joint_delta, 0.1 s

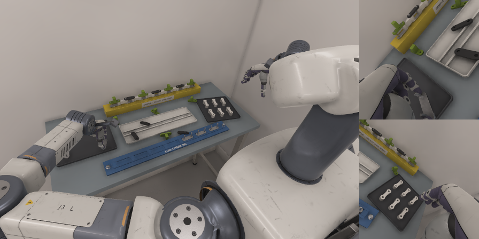R joints 44 77 -14 125 76 -92 38, 453 -360 255, 0 0 -100, 100 0 0, 96, tips 15 -12 123, 21 106 124, 4 106 125, -13 107 122, -28 104 102. L joints 89 58 -102 94 80 -43 19, 609 277 52, -6 -3 -100, -92 38 4, 26, tips 15 -18 124, 15 -74 125, 6 -44 67, -10 -41 60, -21 -40 54. Torso joints 679. Base. Camera -21 321 712, 62 -41 -67, -49 -87 8

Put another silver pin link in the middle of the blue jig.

R499501500500500501500500 L481465527506603486352485t500495500i501505499m500500500r500500500l500500501 B500500500
